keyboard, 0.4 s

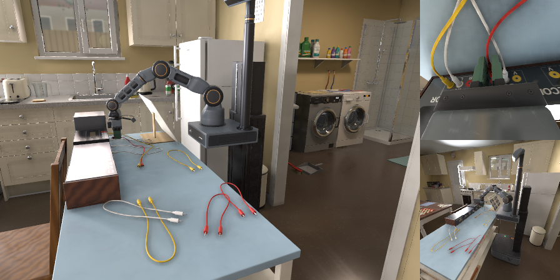R -539 420 1495, 1 100 1, 40 0 -92, 10. Base. Camera 472, 0 28 96, 100 -1 0

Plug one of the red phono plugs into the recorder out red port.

> f2 x10
